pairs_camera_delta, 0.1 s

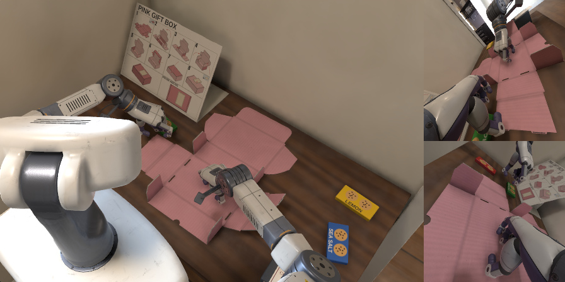R -1 157 1280, 2 61 79, -53 -67 52, 30, tips 14 16 107, 16 78 108, 6 44 74, -10 40 66, -21 39 59. L -175 -14 1340, 18 63 75, -95 -8 30, 31, tips 16 -16 107, 16 -79 108, 6 -44 74, -10 -40 66, -21 -39 60. Base. Camera 1866, -1 -61 -79

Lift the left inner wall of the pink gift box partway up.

R: position x=-2 y=+15 z=+14 rotation rx=-0.4 ry=-0.4 rz=+0.5 grip=-2 thumb thumb_x=+7 thumb_y=+2 thumb_z=+3 index index_x=+0 index_y=-1 index_z=+1 middle middle_x=+0 middle_y=-1 middle_z=+0 ring ring_x=+0 ring_y=+0 ring_z=+0 little little_x=+0 little_y=+0 little_z=+0 | L: position x=-26 y=+20 z=+35 rotation rx=-0.3 ry=-1.1 rz=-1.4 grip=-1 thumb thumb_x=+0 thumb_y=+0 thumb_z=+0 index index_x=+0 index_y=+0 index_z=+0 middle middle_x=+0 middle_y=+0 middle_z=+0 ring ring_x=+0 ring_y=+0 ring_z=+1 little little_x=+0 little_y=+0 little_z=+0 | base forward=+0 left=+0 turn_left=+0.0
